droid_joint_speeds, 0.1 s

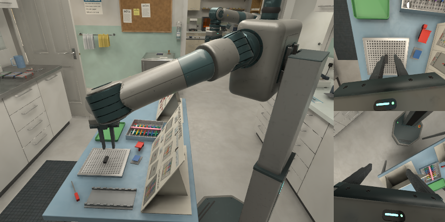R joints 103 59 -86 131 -75 97 -107, 441 -280 406, 0 0 -100, 0 100 0, 128. L joints 54 69 -76 98 -106 72 -11, 515 497 84, 0 0 -100, -66 -75 1, 34. Torso joints 923. Base. Camera -211 884 682, 59 -66 -46, -74 -67 1

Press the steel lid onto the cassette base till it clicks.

[0.00, 0.00, 0.00, 0.00, 0.00, 0.00, 0.00, 0.00, -0.10, -0.01, -0.06, -0.26, 0.05, -0.21, -0.48, 0.74, -0.001, 0.000, 0.000, 0.00]
